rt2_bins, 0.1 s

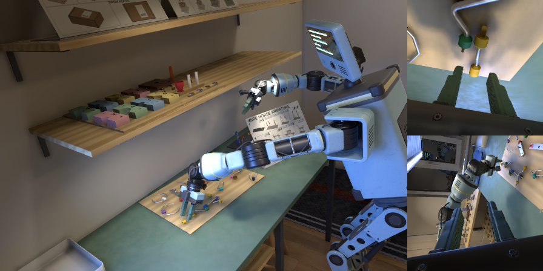R 602 64 362, -6 96 -28, 38 -24 -89, 36. L 599 606 44, 8 49 -87, -99 16 -1, 36. Base. Camera -245 1374 916, 61 -69 -40, -78 -62 -12

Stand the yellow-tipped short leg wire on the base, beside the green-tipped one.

0 128 128 128 128 128 128 172 128 130 124 128 129 128 172 128 128 128
